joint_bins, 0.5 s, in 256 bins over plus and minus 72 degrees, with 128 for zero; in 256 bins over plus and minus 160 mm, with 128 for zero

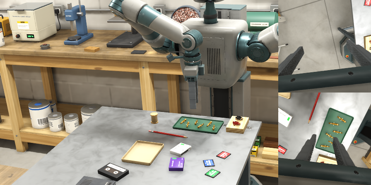R joints 128 2 -111 104 -55 66 -19, 466 87 123, 0 -1 -100, -96 -28 0, 50. L joints -13 123 21 98 123 -90 19, 488 511 238, 0 0 -100, 0 -100 0, 128. Torso joints 634. Camera 2019 795 868, -79 -49 -37, -49 87 -9

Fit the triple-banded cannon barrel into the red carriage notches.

130 119 118 135 127 111 168 99 128 128 128 128 128 128 128 255 128
